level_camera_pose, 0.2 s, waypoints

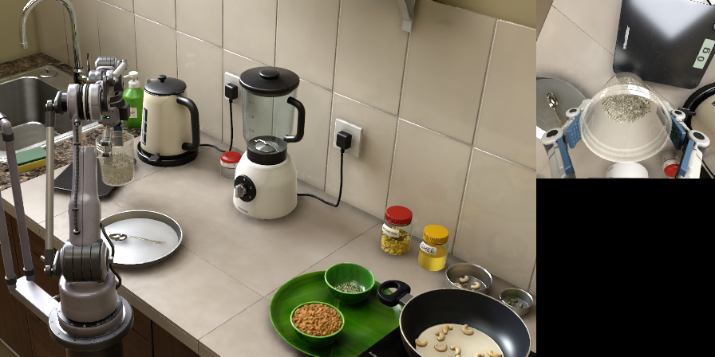R -371 978 1771, 0 100 -2, 10 2 100, 93. Camera 1110, 2 51 86, 100 -3 0
R407744693500600498510502600093

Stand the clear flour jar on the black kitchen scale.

R399745701500600499510501600084
